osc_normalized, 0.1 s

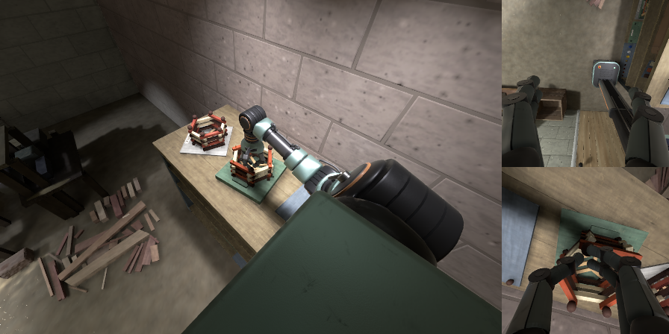R 485 -440 1053, 0 0 -100, 88 47 0, 3, tips 0 -11 144, 12 10 146, -12 9 146. L 380 352 1442, 0 0 -100, 0 -100 0, 126, tips 0 75 145, 12 -74 147, -12 -74 147. Base. Head -45 50. Camera 109 -55 1682, 45 -45 -77, -71 -71 0

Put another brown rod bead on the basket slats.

[-0.045, -0.026, 0.027, 0.008, 0.010, -0.001, 0.51, 0.000, 0.000, 0.000, 0.000, 0.006, 0.002, 0.000, 0.009, 0.001, 0.000, 0.000, 0.000, 0.000, 0.000, 0.000, -1.00, 0.000, 0.000, 0.000, 0.000, 0.000, 0.000, 0.000, 0.000, 0.000, 0.000, 0.000, 0.000, 0.000, 0.000]
